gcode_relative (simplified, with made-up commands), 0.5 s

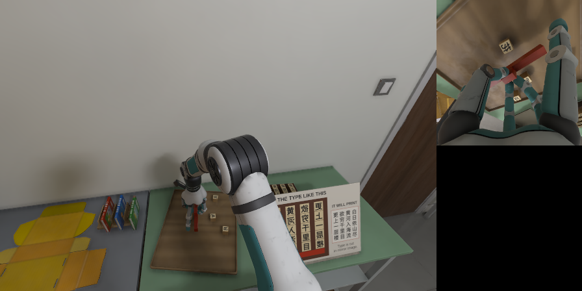R 621 152 97, 0 0 -100, -15 -99 0, 15, tips 0 -14 147, 96 -31 143, 9 13 146, -10 14 146, -90 -29 145. Base. Camera 29 170 876, 80 -16 -58, -20 -98 0

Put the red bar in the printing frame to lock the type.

G91 G1 X-2.3 Y-39.5 Z16.0 A0.0 B0.1 C7.9 S0.0
M100 (thumb) 0.0 18.5 -15.1
M100 (index) 0.9 -0.7 -0.9
M100 (middle) -9.5 -15.0 -12.0
M100 (ring) 9.9 -14.0 -11.2
M100 (little) -1.0 -0.5 -0.1
